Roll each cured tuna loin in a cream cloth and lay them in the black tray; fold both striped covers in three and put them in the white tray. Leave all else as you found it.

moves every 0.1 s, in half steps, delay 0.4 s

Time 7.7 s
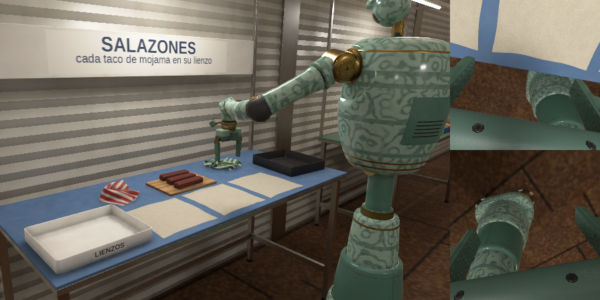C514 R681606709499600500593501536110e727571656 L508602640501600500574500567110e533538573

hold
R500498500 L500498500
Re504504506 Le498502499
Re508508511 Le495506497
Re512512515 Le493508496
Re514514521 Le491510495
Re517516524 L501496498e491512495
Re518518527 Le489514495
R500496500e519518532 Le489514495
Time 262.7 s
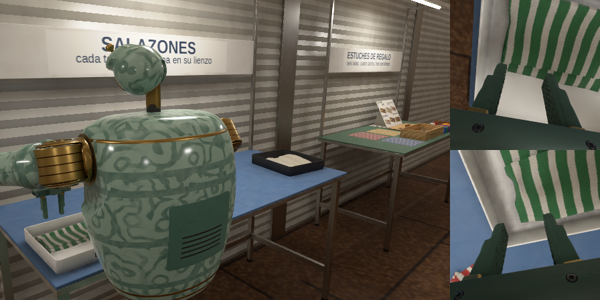C514 R388627587500600500428500431042e456601579 L361628545500600500572500569042e336571477

hold
hold
R511488531511500510509
R522478563519500519519
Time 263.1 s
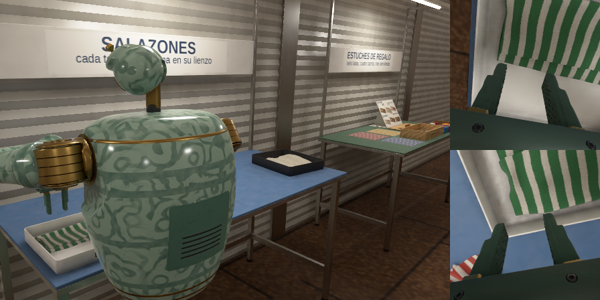C514 R385624587500600500428500431042e453597580 L363626545500600500572500569042e336568478

R528474577524500524500
R525474578524500524509e545524517
R522476574525500522500
R521478574525500522507
R520478575525500522500
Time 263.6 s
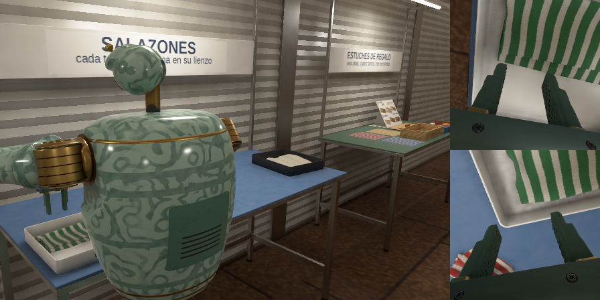C514 R388622594493600507428500431061e457599582 L363626545500600500572500569042e336568478

R520480575525500522508
R520480575524500524500
R516480574522500523507e508530471
R516482574523500521500e502526470
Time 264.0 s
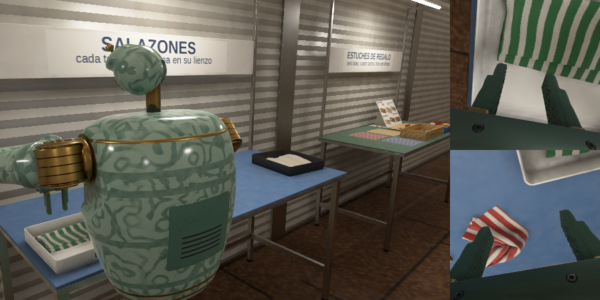C514 R393617610476594525428500431077e466605584 L363626545500600500572500569042e336568478

R514482573523500521508
R514484573523500521500e499518475
R512486569521500520500e487516469
R506490541514500512500e486510475
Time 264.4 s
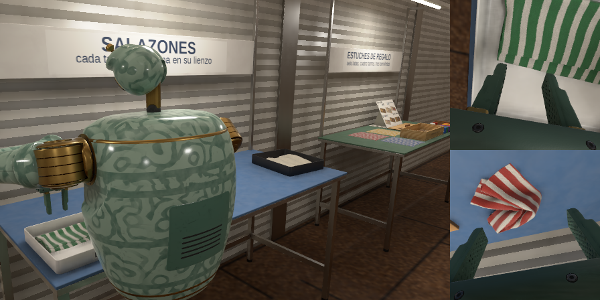C514 R397613627461583539428499431092e470611580 L363626545500600500572500569042e336568478

R501496512
R498498499502502501500
hold
R501500498
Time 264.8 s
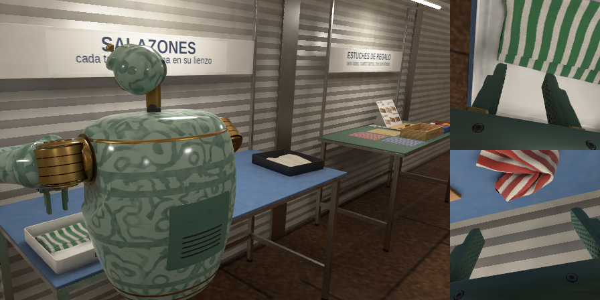C514 R400609643450569552428500430100e469615574 L363626545500600500572500569042e336568478

R498508499498498499484
R487540495495488493500e481500484
R475576492489478486485e463496472
R470592489487474482500e459490475
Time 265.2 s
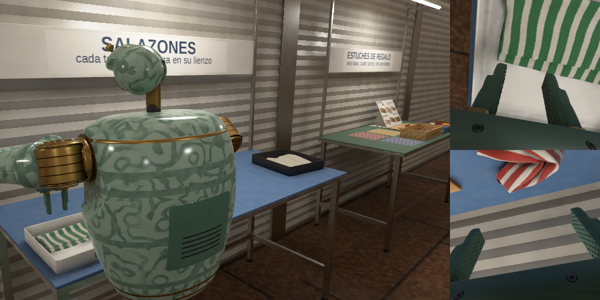C514 R400609644449567554428500431100e468615572 L363626545500600500572500569042e336568478

R471586490488474480484e468484493
R478578491488474480500e478480507
R481572493488474480485e476474512
R485566494488476480500e473468518
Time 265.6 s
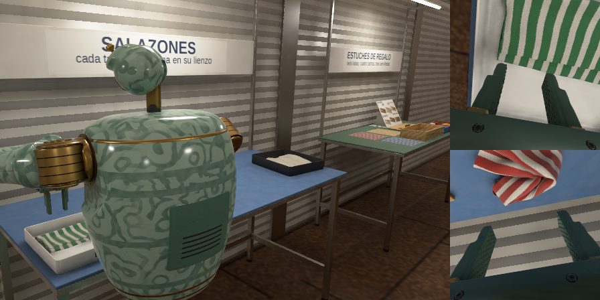C514 R397618644448572547434501425070e464615569 L364626545500600500572500569042e336568478

R488560494487476482500e476466521
R491550495492484489500e484476514
R493544501
R496536503
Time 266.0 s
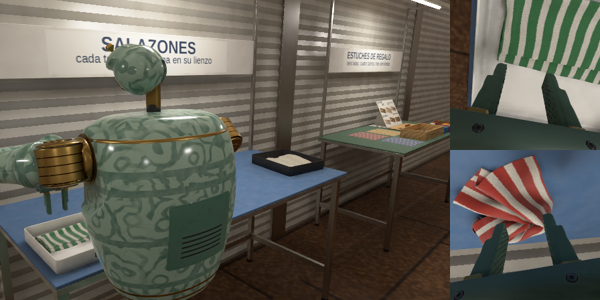C514 R392636642452583529450502413039e458611570 L363626545500600500572500569042e336568478

R498530504
R499524502
R500518500
R501514498e492498494
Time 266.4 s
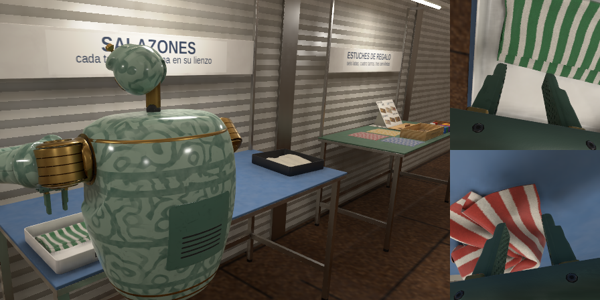C514 R389647642457588518461500408039e455606573 L363626545500600500572500569042e336568478

R501512498e490496493
R500508500e495498497
R500506500
hold
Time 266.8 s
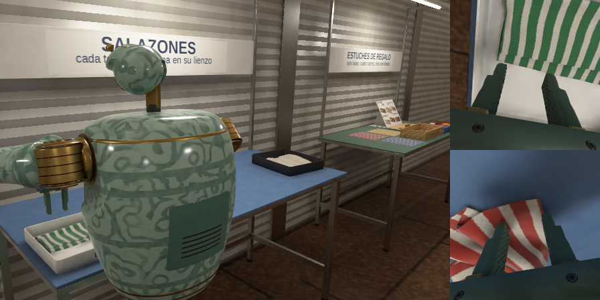C514 R389653642457588519461500408039e454605573 L363626545500600500572500569042e336568478

hold
hold
R503508499498500499493
hold
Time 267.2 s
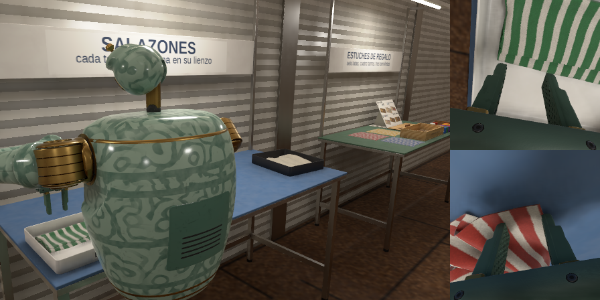C514 R388655642457588519461500408039e453605572 L363626545500600500572500569042e336568478

R502508501
hold
R502508501500500500495
hold
R502508501501500498494
R504508502
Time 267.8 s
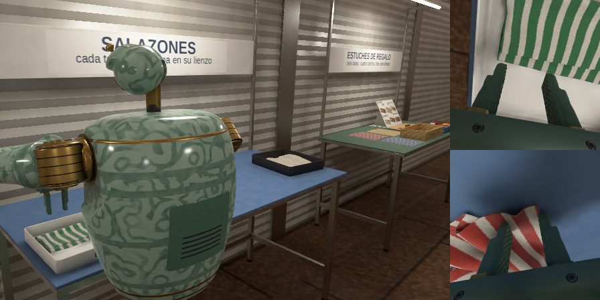C514 R388655642456588518461500408032e453605572 L363626545500600500572500569042e336568478

R504508502498500499495
R504508505
R504508505500502500494
R505508507
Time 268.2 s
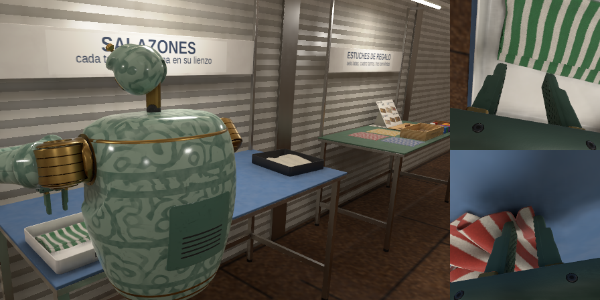C514 R389655642456588519461500408021e453605572 L363626545500600500572500569042e336568478

R505508507501500498497
R505508507
R505508507
R506508510
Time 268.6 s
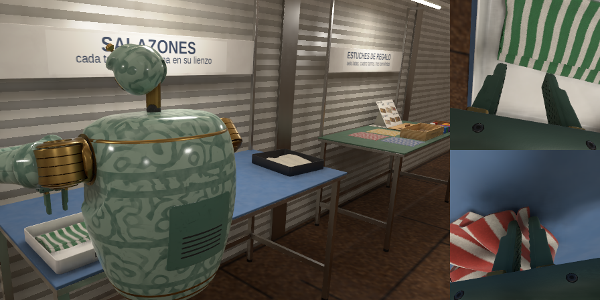C514 R389655643456588519461500408011e453604573 L363626545500600500572500569042e336568478

R508508511
hold
hold
hold
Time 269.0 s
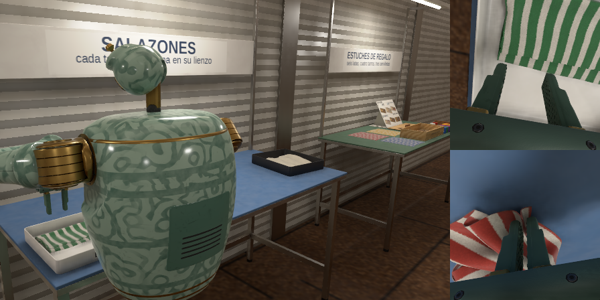C514 R389655645456588519461500408007e454603574 L363626545500600500572500569042e336568478

R505492498
R507476499
R505464498498500499495
R506460496
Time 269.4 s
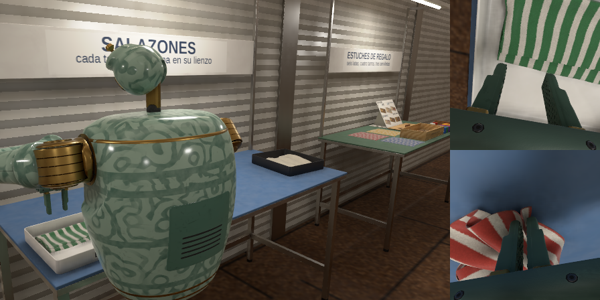C514 R390655646456588519461500408007e454603575 L363626545500600500572500569042e336568478

R505460498500500500500e494500495
R505462498e494498495
R504464497
R504464497
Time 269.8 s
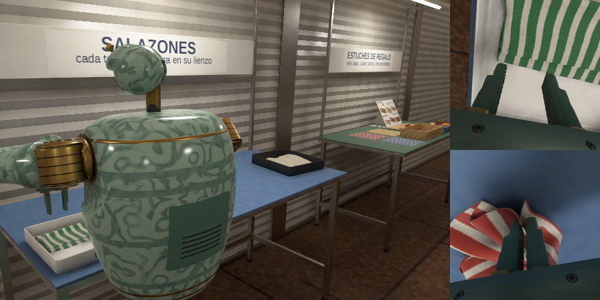C514 R391651646457588518461500408002e454603575 L363626546500600500572500569042e336568478

R506462496
R505464498
R503478499
hold
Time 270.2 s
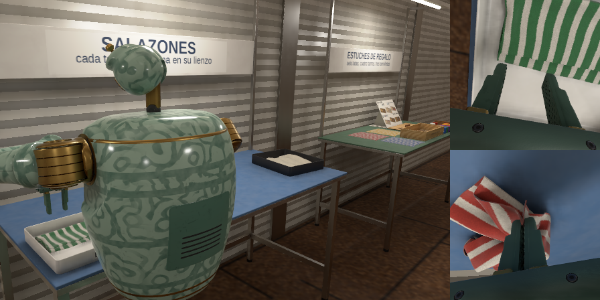C514 R392642645457588519461500408002e453603574 L363626545500600500572500569042e336568478

hold
hold
hold
R503468499494510508500
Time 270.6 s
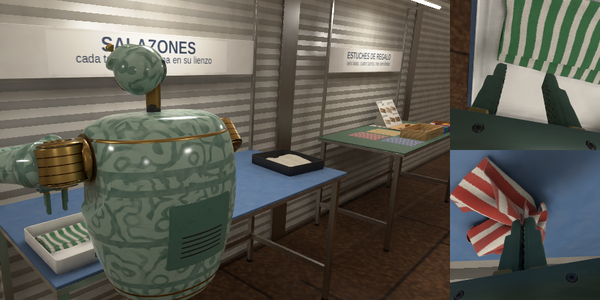C514 R393636645457588518461500408002e453603574 L363626545500600500572500569042e336568478

R503438499488520514500
R501424498486522518500
R499424497486522518500
R502426496486522518500
R502428496486522518500
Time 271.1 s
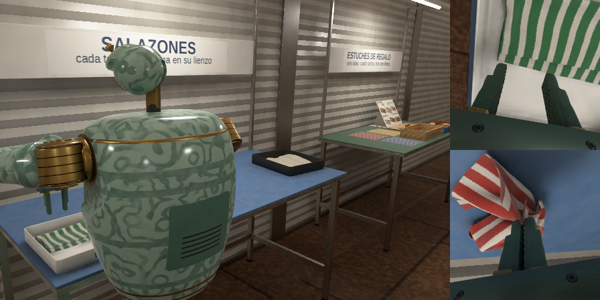C514 R393631645454587518456496410002e453603574 L363626545500600500572500569042e336568478

R503428495485524520500
R503426495485524520500
R505428494486522518500
R505430494486522518500
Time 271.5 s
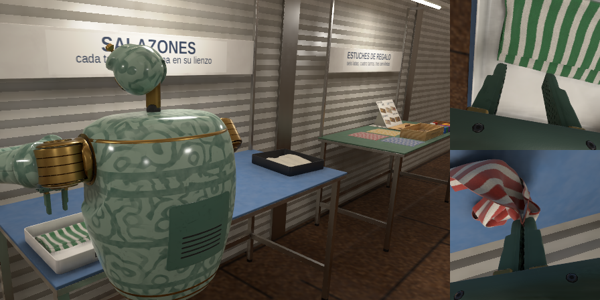C514 R393615645446582518443480420002e451600575 L363626545500600500572500569042e336568478

R505430494486522518500
R504430493485522517500
R505430494485524517500e493482505
R505432494486524518500
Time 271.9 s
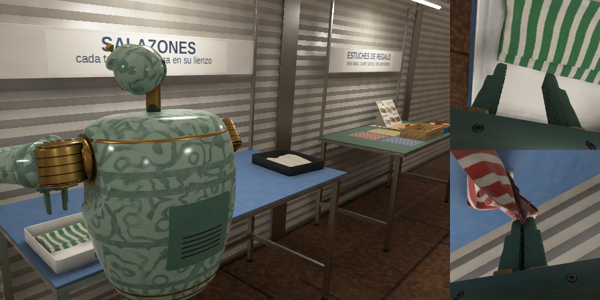C514 R394600644438576520434464434002e449597575 L363626545500600500572500569042e336568478

R506432492487522520500
R505432489485524520500
R503432486484524519500e494486504
R502432483485524520500e498490508
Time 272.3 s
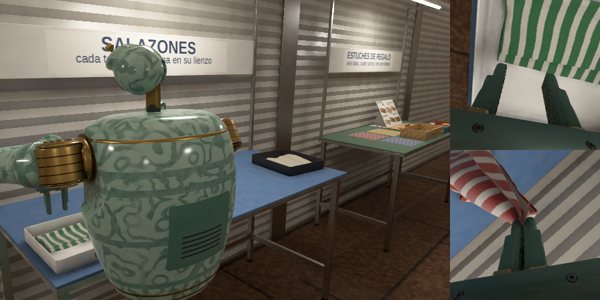C514 R395585642433570524430449451002e446593576 L363626545500600500572500569042e336568478

R503434481485524520500e499492506
R501434476485524520500e496488503
R500432473485524520500e497488505
R499434470485524520500e493486501
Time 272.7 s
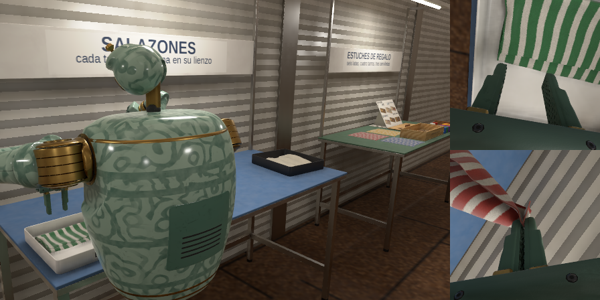C514 R396570640428563529431434470002e444589576 L363626545500600500572500569042e336568478

R499438470485524520500e495486504
R499436468485524520500e502486510
R498436465485524520500e501484512
R499438463485524520500e497480510
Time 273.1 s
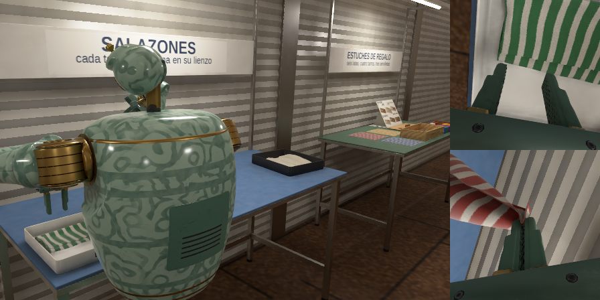C514 R396556635425555536438422490002e443587577 L363626545500600500572500569042e336568478

R498438461485524521500e495476509
R498438461485524520500e490472502
R499438459485524520500e488466501
R498444461486522518500e496468512
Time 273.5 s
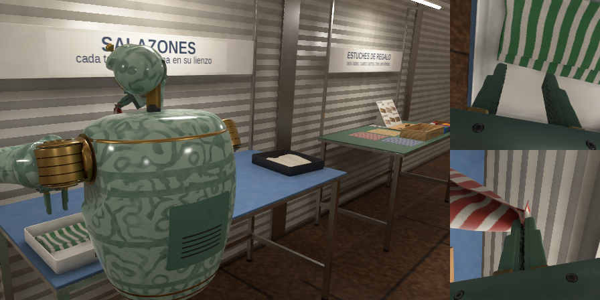C514 R396541627425548546452413512002e443583579 L363626545500600500572500569042e336569478

R498466477492514512500e503480513
R499488493
hold
hold
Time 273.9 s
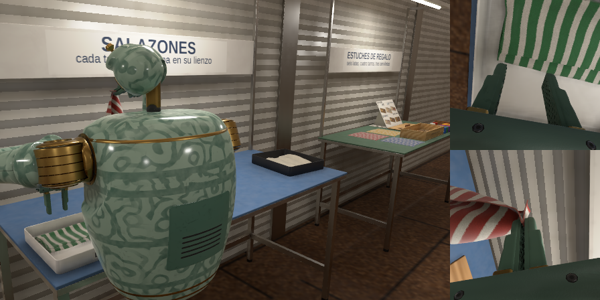C514 R395529619427543553466410527002e441578579 L363626545500600500572500569042e336568478

hold
hold
hold
B500496500
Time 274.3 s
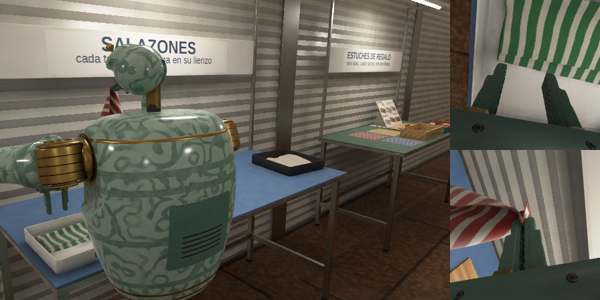C514 R395527617428542555470410531002e441575581 L363626545500600500572500569042e336568478

B500491500
R505498503499500502500 L504498502 B499486500
B499481500
B499476501
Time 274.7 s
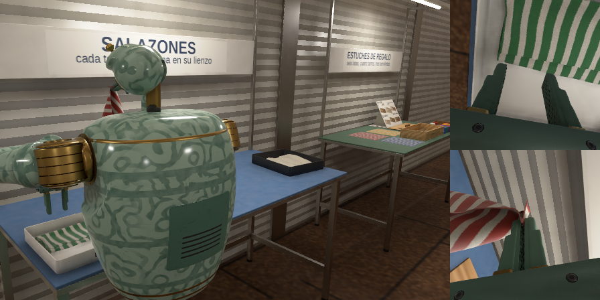C514 R395527617428542555470410530002e441575581 L363626545500600500572500569042e336568478

R503500499 B499471501
B498467501
B498462501
B498458501
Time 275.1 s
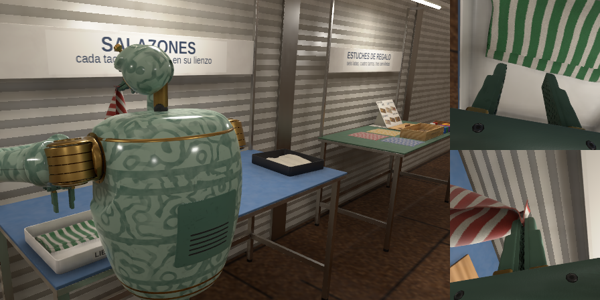C514 R400526621428542555471409531002e446575584 L369626550500600500572500569042e340568481

B498454501
B498451501
B498447501
B498446501
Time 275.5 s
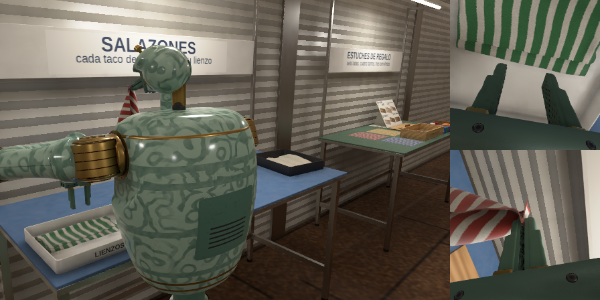C514 R412527630428542555470409531002e457575593 L380626559500600500572500570042e352568490

B498443501
B497440502
B497439502
B497439501
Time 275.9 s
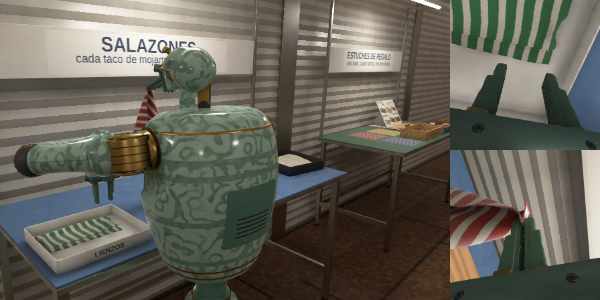C514 R428527644427542554470410531002e473575606 L397626572500600500572500570042e368568503

B497437501
B497437502
B498437502
B498437501
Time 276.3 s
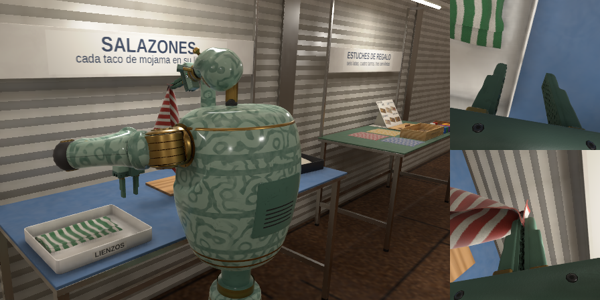C514 R448527660427542554470409530002e492575622 L417625588500600500571500570042e388568518

B497439501
B497441501
B497443501
B498444502
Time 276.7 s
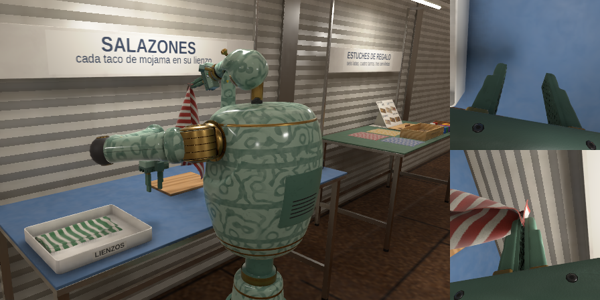C514 R468527677427542554470409530002e513575639 L438625605500600500571500571042e409568535

B498448502
B498451501
B498454501
B498457501
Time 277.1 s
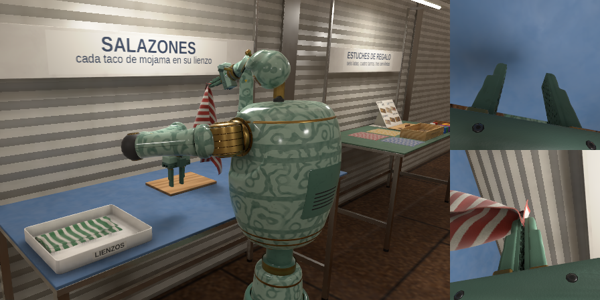C514 R488527693427542553470409530002e533575656 L458626621500600500571500571042e429568551

B498462501
B498466500
B499470500
B499476501
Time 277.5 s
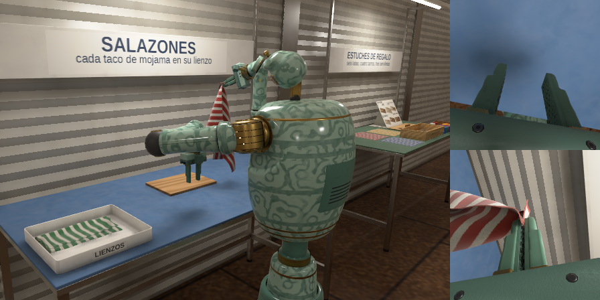C514 R503527706426542553470409530002e549575670 L473626634500600500570500571042e446568564

B499480501
B499485500
B500491500
B500496500
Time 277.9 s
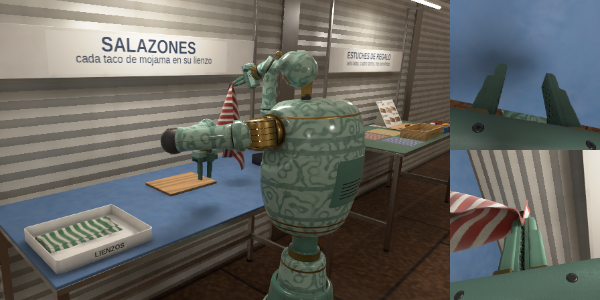C514 R514527716426542553470409530002e560575679 L484625643500600500570500571042e457568574

hold
hold
hold
hold
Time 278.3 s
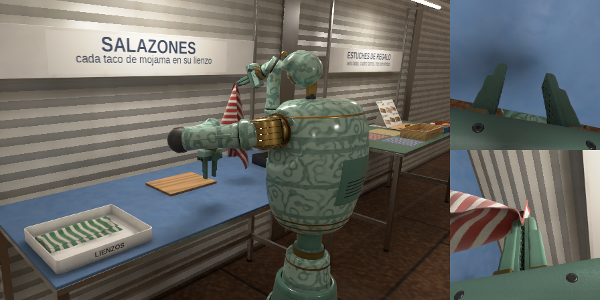C514 R519527719426542553470409530002e565575683 L489625647500600500570500571042e463568578

hold
hold
hold
hold
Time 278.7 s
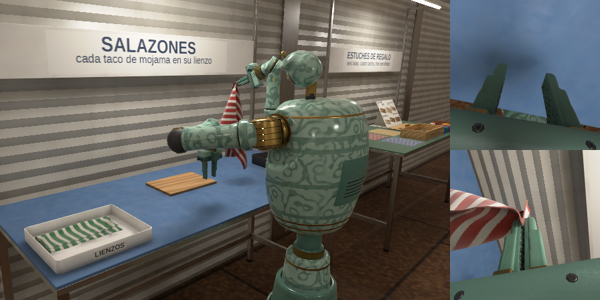C514 R518527719426542553470409530002e565575684 L489625646500600500570500571042e463568578

hold
hold
hold
hold
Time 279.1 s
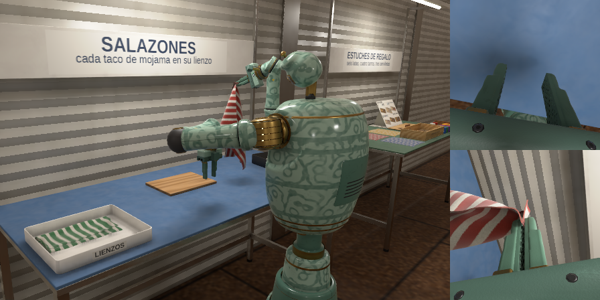C514 R518527719426542553470409530002e566575684 L489626646500600500570500571042e463568578

hold
hold
hold
hold
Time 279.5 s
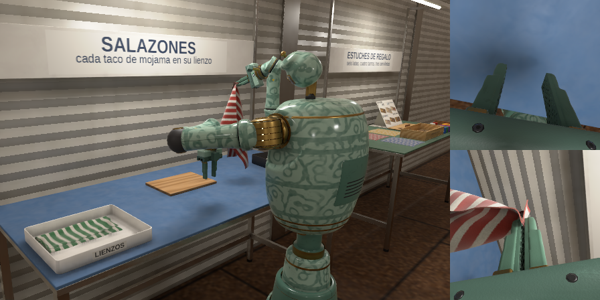C514 R518527719426542553470409530002e566575684 L489626646500600500570500571042e463568578

hold
hold
hold
hold
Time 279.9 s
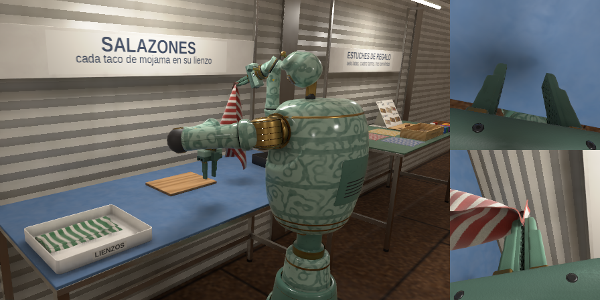C514 R518527719426542553470409530002e566575684 L489626646500600500570500571042e463568578

hold
hold
hold
hold
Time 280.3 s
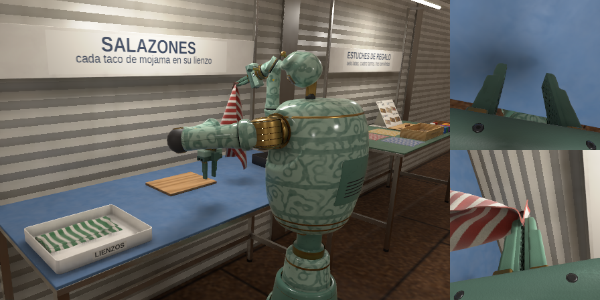C514 R518527719426542553470409530002e565575684 L489626646500600500570500571042e463568578

hold
hold
hold
hold
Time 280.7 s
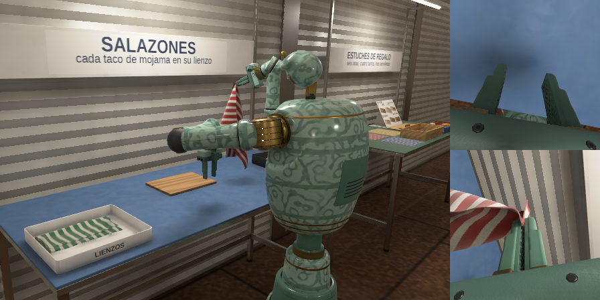C514 R518527719426542553470409530002e565575684 L489626646500600500570500571042e463568578

hold
hold
hold
hold
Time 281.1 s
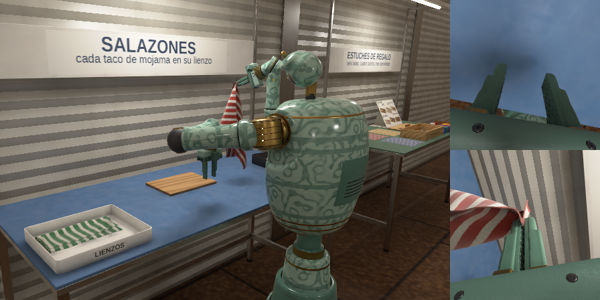C514 R518527719426542553470409530002e565575684 L489626646500600500570500571042e463568578

hold
hold
hold
hold
